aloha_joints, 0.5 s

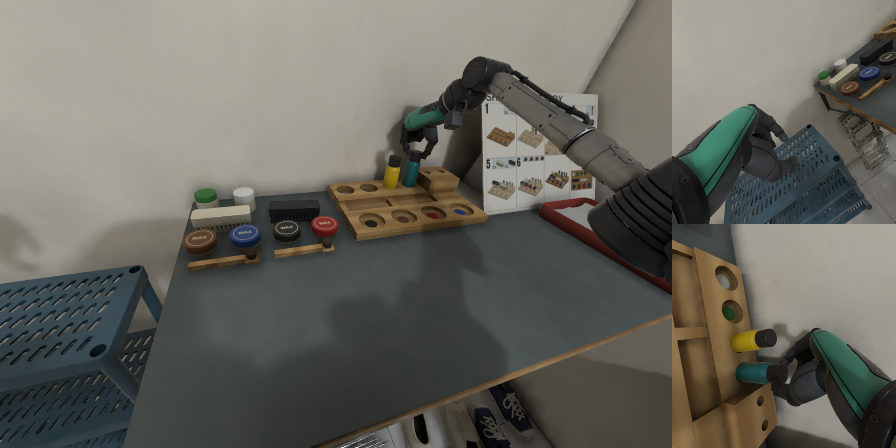R joints 111 47 -77 51 89 -64 -47, 736 -417 118, 28 -33 -90, 76 65 0, 13, tips 15 27 124, 15 65 126, 7 45 63, -10 42 56, -22 42 51. L joints 90 112 -49 132 104 -55 19, 433 328 160, 23 -15 -96, -95 16 -25, 14, tips 15 -26 124, 15 -68 125, 6 -43 74, -10 -40 66, -21 -39 60. Torso joints 158. Base. Head -17 22. Camera 196 -27 324, 77 -27 -58, -29 -96 7
[1.565, 1.947, -0.858, 2.309, 1.810, -0.961, 0.335, 0.15, 0.015, -0.026, 0.124, 0.015, -0.068, 0.125, 0.006, -0.043, 0.074, -0.010, -0.040, 0.066, -0.021, -0.039, 0.060, 1.938, 0.827, -1.351, 0.882, 1.546, -1.109, -0.820, 0.14, 0.015, 0.027, 0.124, 0.015, 0.065, 0.126, 0.007, 0.045, 0.063, -0.010, 0.042, 0.056, -0.022, 0.042, 0.051, 0.158, 0.000, 0.000, 0.000, -0.298, 0.385]

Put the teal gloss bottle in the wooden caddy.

[1.565, 1.948, -0.858, 2.309, 1.810, -0.961, 0.335, 0.15, 0.015, -0.026, 0.124, 0.015, -0.068, 0.125, 0.006, -0.043, 0.074, -0.010, -0.040, 0.066, -0.021, -0.039, 0.060, 1.916, 0.843, -1.349, 0.908, 1.542, -1.090, -0.811, 0.00, 0.017, 0.042, 0.120, 0.017, 0.050, 0.121, 0.007, 0.045, 0.063, -0.010, 0.042, 0.057, -0.021, 0.041, 0.051, 0.158, 0.000, 0.000, 0.000, -0.297, 0.385]
